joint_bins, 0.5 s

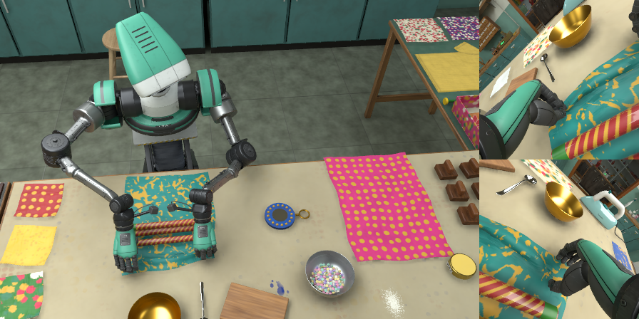R joints 111 38 -102 84 -113 63 -120, 668 -158 886, -3 1 -100, 100 -9 -3, 46, tips 15 17 125, 21 78 125, 4 77 125, -12 78 122, -28 80 109. L joints 73 17 -47 77 31 -80 34, 683 69 875, 2 0 -100, -99 11 -2, 0, tips 15 -39 125, 22 -50 126, 5 -49 126, -13 -47 122, -28 -48 109. Torso joints 175. Base. Camera 1478 26 2270, -65 14 -75, 20 98 1

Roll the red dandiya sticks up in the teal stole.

127 127 128 127 127 127 128 122 128 128 128 128 128 128 128 128 128 128 128 128 128 128 128 128 128 128 128 128 128 128 0 128 128 128 128 128 128 128 128 128 128 128 128 128 128 128 128 128 128 128
